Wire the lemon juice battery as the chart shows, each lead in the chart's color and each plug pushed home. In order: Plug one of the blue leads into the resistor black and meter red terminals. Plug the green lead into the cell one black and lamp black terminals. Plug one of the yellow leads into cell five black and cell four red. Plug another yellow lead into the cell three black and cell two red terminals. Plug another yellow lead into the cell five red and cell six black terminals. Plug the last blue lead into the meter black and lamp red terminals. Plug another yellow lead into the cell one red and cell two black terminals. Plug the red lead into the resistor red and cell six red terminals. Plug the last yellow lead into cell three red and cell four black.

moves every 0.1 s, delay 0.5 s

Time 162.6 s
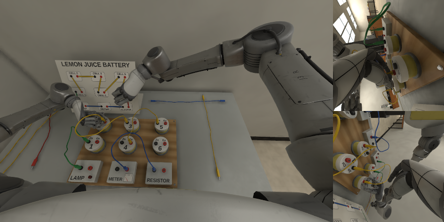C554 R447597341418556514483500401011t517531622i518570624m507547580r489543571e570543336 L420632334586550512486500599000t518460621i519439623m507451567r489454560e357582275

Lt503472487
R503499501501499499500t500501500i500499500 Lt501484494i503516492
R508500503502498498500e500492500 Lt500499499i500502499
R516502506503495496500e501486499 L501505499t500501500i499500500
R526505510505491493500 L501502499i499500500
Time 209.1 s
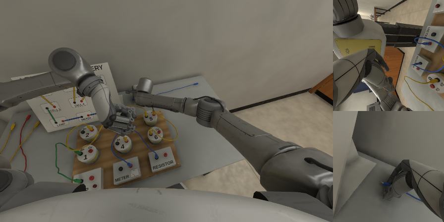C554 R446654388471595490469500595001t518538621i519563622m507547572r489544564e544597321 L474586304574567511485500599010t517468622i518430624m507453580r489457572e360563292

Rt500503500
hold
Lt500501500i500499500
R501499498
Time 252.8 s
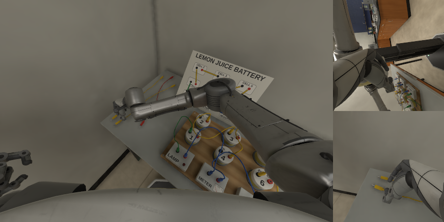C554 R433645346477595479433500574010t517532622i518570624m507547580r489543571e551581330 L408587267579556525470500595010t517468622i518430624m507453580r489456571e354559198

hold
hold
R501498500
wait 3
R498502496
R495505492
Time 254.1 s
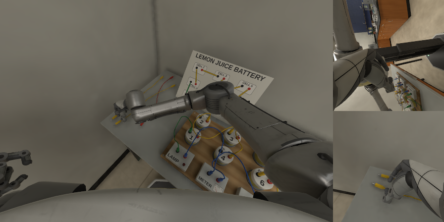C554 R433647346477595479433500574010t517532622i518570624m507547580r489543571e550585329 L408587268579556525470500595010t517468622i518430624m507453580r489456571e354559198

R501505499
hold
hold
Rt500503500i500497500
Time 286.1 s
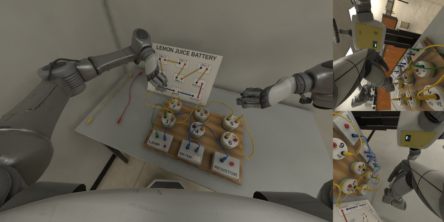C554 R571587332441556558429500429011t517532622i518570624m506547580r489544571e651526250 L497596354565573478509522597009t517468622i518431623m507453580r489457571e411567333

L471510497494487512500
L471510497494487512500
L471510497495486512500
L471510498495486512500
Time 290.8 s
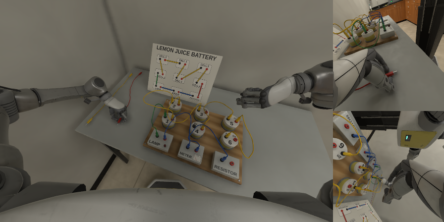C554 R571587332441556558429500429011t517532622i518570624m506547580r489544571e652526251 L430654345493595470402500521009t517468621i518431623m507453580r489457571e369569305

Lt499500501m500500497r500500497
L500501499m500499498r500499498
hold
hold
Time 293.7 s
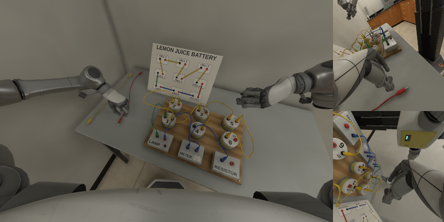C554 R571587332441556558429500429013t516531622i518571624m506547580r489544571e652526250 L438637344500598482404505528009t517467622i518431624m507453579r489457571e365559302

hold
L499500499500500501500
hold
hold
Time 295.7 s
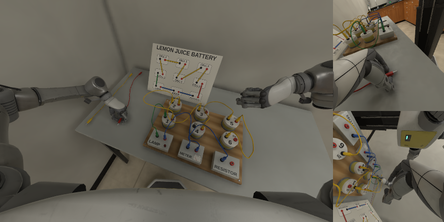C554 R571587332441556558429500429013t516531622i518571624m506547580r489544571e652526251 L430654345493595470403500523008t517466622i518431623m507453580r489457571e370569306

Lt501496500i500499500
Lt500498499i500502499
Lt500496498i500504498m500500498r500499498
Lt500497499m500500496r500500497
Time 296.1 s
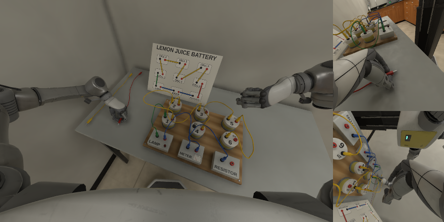C554 R571587332441556558429500429013t516531622i518571624m506547580r489544571e652526251 L430653345493595470403500523001t518462622i519435623m507453580r489457571e370569306

Lt500497499r500500497
Lt500497499m500500497r500500497
Lt500497499m500500497r500499497
hold
L499501499
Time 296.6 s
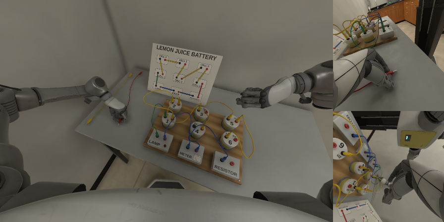C554 R571587332441556558429500429013t516531622i518571624m506547580r489544571e652526251 L430654345493595470403500523000t518461621i519436623m507453579r489456570e370569306

L499498499
L500492498501501500500
L503483497502501499500t500496499m500500499r500499499
L509474494504502497500t499497500m500500498r500499498
L516467491507504495500t499498500i500501500
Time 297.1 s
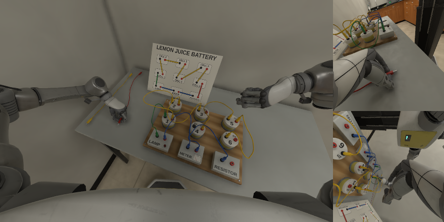C554 R571587332441556558429500429013t516531622i518571624m506547580r489544571e652526251 L430654345493595470403500523000t518461621i519437622m507453574r489456566e370569306

L521461489510506493500
L524459487511507492500t500497499i501502499
R499500499 L526458486511507491500t500496499i501503499
R497500500 L526458486511507491500t500496498i501504498m500499498r500500498
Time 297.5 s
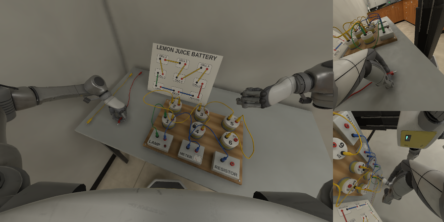C554 R571587332441556558429500429013t516531622i518571624m506547580r489544571e652526250 L431650344493595471403500524000t518460621i519438623m507453573r489455565e369566304

R492501502501498499500 L526457487511507491500t500495498i500505498r500499498
R485502505502496498500 L526457487512507490500t500494498m500499497r500499498
R478504508502495497500 L526458487512507490500t500494498i501506498
R474506509503495497500 L526459486511507491500t500493498r500500499
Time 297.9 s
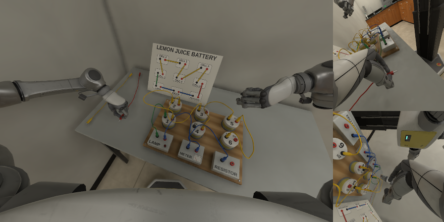C554 R571586332441556558429500429013t516531622i518571624m506547580r489544571e652526250 L440635341500599485405505532000t518460622i519438623m507453572r489455563e364559300

R473506509503495497500 L525461487511507491500t500493497i501507497
R473505509503494496500 L523466488510506492500t500493497
R472505509503494496500 L521471489508506493500t500492497
R472505509503494497500 L519474490507505494500t500492497e502493504
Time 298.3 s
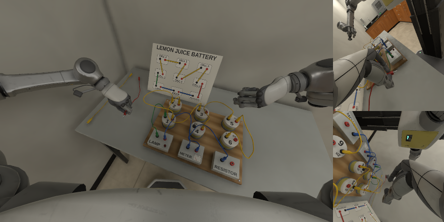C554 R568587334440556557432502427013t516531622i518571624m506547580r489544571e652527254 L452617336512599502410510543000t518459622i519438623m507452569r489454562e360552297

R472506509503494497500 L518476491507504494500t500494498i501506498
R472505510503494496500e486503535 L517478490507504494500t500495498i501505498
R472505509503494496500 L516478491507505494500t500495498i501504498
R473505509503494497500 L515479492506504495500t500497499i501502499m500500501r500500501
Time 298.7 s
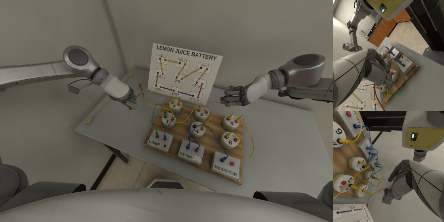C554 R556590338438557555438508422013t516531622i518571624m506547580r489544571e650532266 L463600332524596517416512553000t518459622i519438623m507452568r489454561e359547295

R473506509503494497500 L515481492506504495500t499497499m500501502r500501502
R473506509503494496500 L514483492506503496500t500497499i500503499m500501503
R472505509503494496500 L513483493505503496500t500497499r500501502
R472505509503494497500 L512484493505503496500
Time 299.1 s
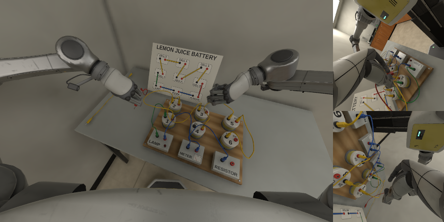C554 R544593342436557551446514417013t516531622i518571624m506547580r489544571e645535280 L471590328533591525421513560000t518459622i519439623m507452568r489454561e360544296

R472505509503494497500 L510484494505503496500
R473506509503494497500 L508483495506504495500
R473505510503494496500 L502484498507505494500
R473506509503495496500 L494486502508505494500
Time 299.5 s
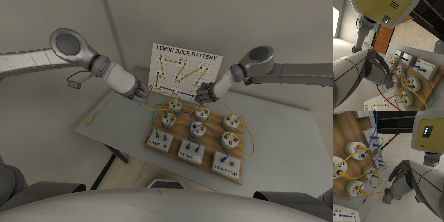C554 R532596347435559548455520413013t516531622i518571624m506547580r489544571e638537293 L478582325541586531425512566000t518459622i519438623m507452570r489455562e362543298

R472506509504495497500 L482490508508504494500
R474507508503494497500 L468495514508504494500
R475508508503494497500e471499522 L459499519508505494500t500496499m500500501
R476510508503495497500e472500520 L455501521508505495500t500495498i501504498
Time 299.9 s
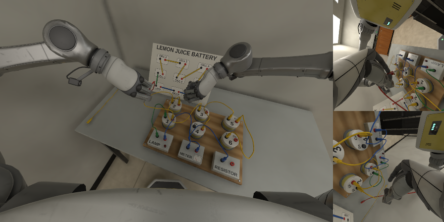C554 R520599351433560544464526410013t516531622i518571624m506547580r489544571e629538306 L483574323547581535429511570000t518459622i519438623m507453571r489455563e363542300

R477511508503495497500e471503519 L454502522508504495500t500494498i501505498m500499499r500499499
R479512508503495497500e473506517 L455502522508504495500t500494497m500499498r500499498
R479512507503495497500e472507516 L457502521508504495500t500493497i501506497m500499497
R479511507503495497500 L459500520507504496500t500492497i501507497r500499498
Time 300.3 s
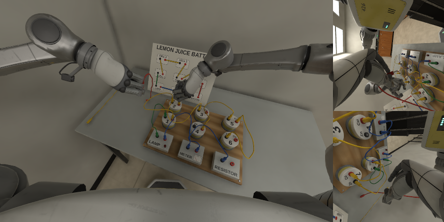C554 R509602355432561541474531409013t516531622i518571624m506547580r489544571e617539316 L476570327557572541435508576000t518459622i519438623m507453571r489455563e357544291

R478511508503495497500 L467496516506503497500t500492497m500500498
R478512508503495497500 L477490511504502498500t500492497
R479512507503494497500 L488486506502501499500t500492497
R479511507503494497500 L496482502t500494497i501506497
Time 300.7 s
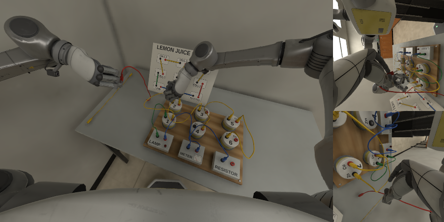C554 R499607359432563538483536408013t516531622i518571624m506547580r489544571e606539324 L457570337566561544441504581000t518459622i519438623m507452571r489454562e352547278

R479510507503495497500 L501482499t500496498i501504498
R479510507503495497500 L502484499t499497499i500503499m500500502r500501501
R483509506503496497500 L501488499t499497499m500501503r500501502
R489506504502498498500 L501493499t499496498r500501503
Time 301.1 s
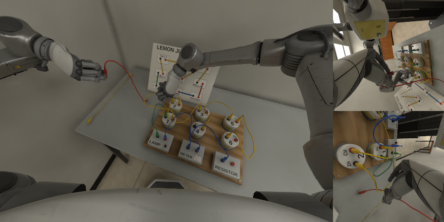C554 R489612363432565535492540409013t516531622i518571624m506547580r489544571e594542330 L443568344571553546446501584000t518459622i519438623m507452568r489453561e350547273

R495503501501499499500 Lt499496498m500500502
R499500499 L502498498t499496499
Lt499496499m500500501
Lt499496499
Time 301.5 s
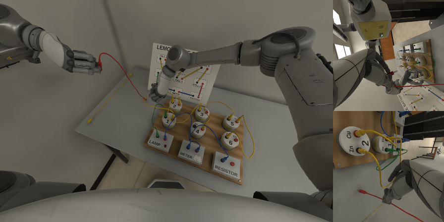C554 R479618366432566531502544410013t516531622i518571624m506547580r489544571e581545334 L442561345571553546446500584000t518459622i519438623m507452568r489454561e350545274

Lt499497498
Lt499497498
Lt499497499
R503499499 L502499498t499496499
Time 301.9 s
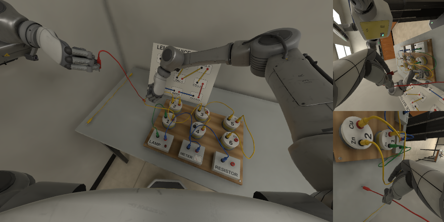C554 R476620368433567530505545411013t516531622i518571624m506547580r489544571e576545335 L442560345571553546446500584000t518459622i519438624m507452571r489455564e351544274

Lt499496499
L502499498t499496498
Lt499496498
Lt499496498
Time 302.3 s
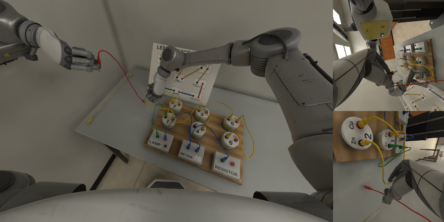C554 R476620368433567531505545411013t516531622i518571624m506547580r489544571e576545335 L442559345571553546446500584000t518460622i519438624m507453572r489454564e350544274

R500499499 Lt499496499
R494496501 Lt499496499
R487493504 Lt499496499
R479495508 Lt499496498
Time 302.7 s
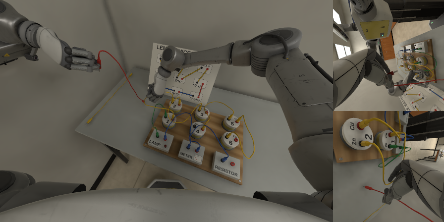C554 R476620368433567531505545411013t516531622i518571624m506547580r489544571e577545335 L442559345571553546446500584000t518459623i519438624m507453572r489454564e350544274

R474501510 Lt499496498
R480513510500499502500 Lt499496498
R489526509499498504500 Lt499496499
R497536508498498506500 Lt499496499
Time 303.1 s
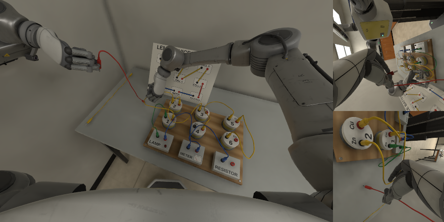C554 R475619368433567531505545411013t516531622i518571624m506547580r489544571e575545335 L442560345571553546446500584000t518459623i519438624m507453572r489454564e350544274

R501539506497498507500 Lt499496499
R501538504498498505500 Lt499497498
R500534503499499503500 Lt499497498
R497528502500500502500 Lt499497498
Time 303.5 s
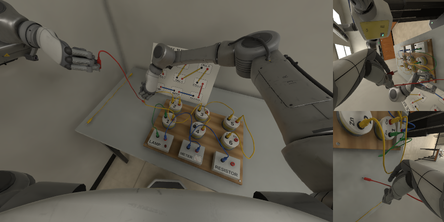C554 R466621373432567530505545411013t516531622i518571624m506547580r489544571e565549336 L442560345571553546446500584000t518459622i519438624m507453572r489454564e351544274

R495521502 Lt499496499
R495513501 Lt499496499
R496507500 Lt499496499
R498502499 Lt499496498
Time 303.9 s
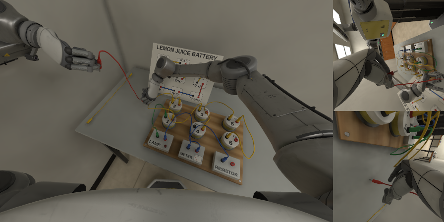C554 R464637376426562524505541409013t516531622i518571624m506547580r489544571e560566334 L442560345571553546446500584000t518459623i519438624m507453572r489454564e350544274

Lt499496498
Lt499496498
Rt500503500i500497500 Lt499496499
R501499499t501504500i501495500 Lt499496499
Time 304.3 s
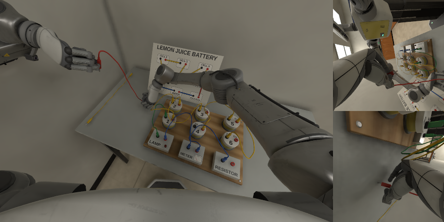C554 R462647377424561524505541409013t516531622i518571624m506547580r489544571e555574332 L442560345571553546446500584000t518459623i519438624m507453572r489454564e351544274

Rt501504500 Lt499496499
Rt501504500i501495500 Lt499496498
Rt500504500i500495500 Lt499497498i501503499
Rt501504500i500495500 Lt499497498
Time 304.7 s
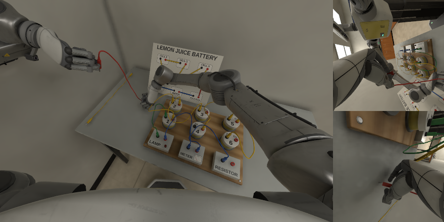C554 R461647377425561524504541409013t516531622i518571624m506547580r489544571e553575332 L442560345571553546446500584000t518459622i519438624m507453572r489454564e351544274

Rt500504500i500495500 Lt499496499
Rt500501500i500498499 Lt499496499
Rt500506498i501493496m500500498r500500498 Lt499496499
Rt501510496i502489494m500500496r500500497 Lt499497498
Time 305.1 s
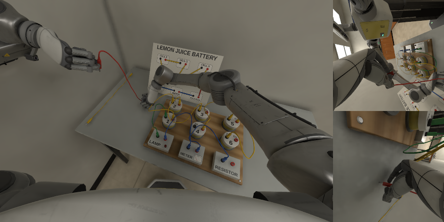C554 R461647377425561524504541409006t517535622i519567624m506547580r489544571e553575332 L442560345571553546446500584000t518459623i519438624m507453572r489454564e351544274

Rt501512495i502489494r500500497 Lt499497498
Rt501513495i502489495m500500497r500500497 Lt499497498
Rt501513496i502490496m500500497r500500497 Lt499496499
Rt501512496m500500497r500500497 Lt499496499
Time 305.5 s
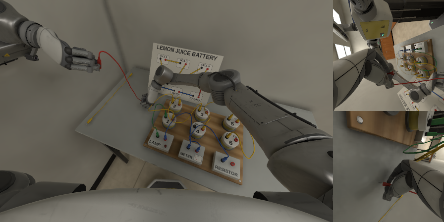C554 R461647377425561524504541409002t517538623i519563625m507547580r489544571e553575332 L442560345571553546446500584000t518459623i519438624m507453572r489454564e351544274

Rt501512496m500500497r500501497 Lt499496499
Rt501512495m500500497r500501497 Lt499496498
Rt501512495m500500497r500501497 Lt499496498
R501498499t501512495m500500497r500501497 Lt499496498i500503498
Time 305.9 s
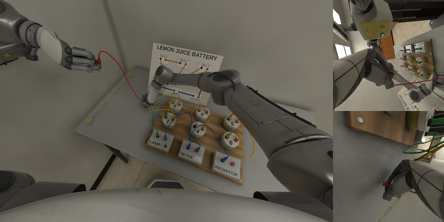C554 R461647377425561524504541409000t518539622i519561622m507547576r489544568e553575332 L442560345571553546446500584000t518460622i519439624m507453572r489454564e351544274

R502492498t501512495m500501497 Lt499494498i500505498m500500499r500500499
R504484497499501501500t501512495r500501498 Lt499494498m500499498r500500498
R507470495498502501500t501512495r500501499 Lt499494498r500499498
R508457494498503501500t501512495 Lt499494498m500499498
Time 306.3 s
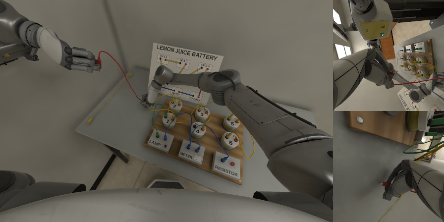C554 R461647377425561524504541409000t518539622i520561623m507547572r489545564e553575332 L442560345571553546446500584000t518459622i519438624m507453572r489454564e351544274

R509448494497504502500t501512495e523467507 Lt499494497r500499499
R510447493497504502500t501512495 Lt499494497i501505497
R510447493497503502500 L505499496t499494497
R511447493497503502500 L511500494500501501500t499494498m500500499
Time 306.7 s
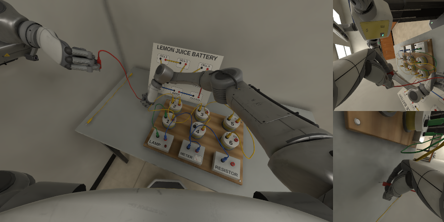C554 R462644377424561524504541409000t518539622i520561623m507548568r489546561e555573332 L442560345571553546446500584000t518459622i519439624m507452571r489454563e351544274

R517455489496503503500t501512496i502489495 L521501490500503501500t499494498i501505498
R524465485496504503500t501512496 L530502485500504501500t499494498
R535479479497504502500t501512496 L536503482500505501500t499494498
R543489474497503502500t501512495i501488494 L538502481500505501500t499493497i501506497
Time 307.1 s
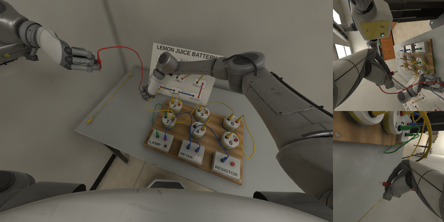C554 R465625375425560527497537407000t518539622i520561623m507548568r489547560e567559335 L442559345571553546446500584000t518460622i519439624m507451569r489453561e350544274

R546496471496503502500t501512495 L538502481500505501500t499492497i501507497r500500499
R547498471496503502500t501513495 L537503481500506501500t499490496i501508496
R547497470497503502500t501513495e549498476 L537503481500506501500t499489496i502509496
R547497470497504502500t501513495e547496473 L538503481500505501500t499488495i502511495e515506528
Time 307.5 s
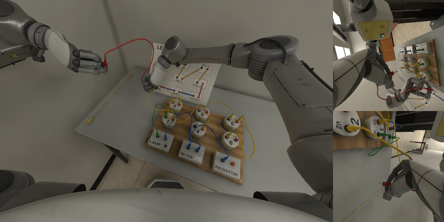C554 R472606371425559528491533406000t518539622i520561623m507548568r489547560e580548334 L450560341572554543449500586000t518459622i519439623m507451568r489453561e352546277

R547498471496504502500t501512495e546498470 L538502481500505501500t499487495i502512494
R547498471496503502500t501512495 L538502481500505501500t499487495
R548498471496503502500t501513495 L538503482499506501500t499487494
R547497471497503502500t501513495 L537503482499506501500t499487494
